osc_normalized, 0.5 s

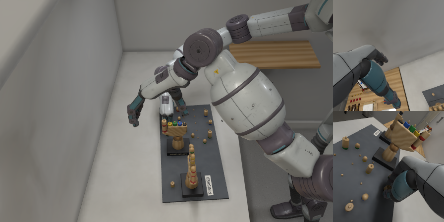R 738 -264 40, 1 0 -100, 18 98 1, 4, tips 22 40 154, 24 75 156, 9 54 93. L 804 205 570, 0 0 -100, -100 0 0, 119, tips 22 14 152, 30 -130 154, 6 -130 154. Base. Camera 841 861 1215, -6 -72 -69, -99 14 -5

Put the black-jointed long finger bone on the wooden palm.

[-0.038, 0.105, 0.478, 0.000, 0.000, 0.000, 1.00, 0.006, 0.063, -0.025, 0.010, -0.057, -0.021, 0.000, -0.004, -0.050, 0.000, 0.000, 0.000, 0.000, 0.000, 0.000, -1.00, 0.000, 0.000, 0.000, 0.000, 0.000, 0.000, 0.000, 0.000, 0.000, 0.000, 0.000, 0.000]
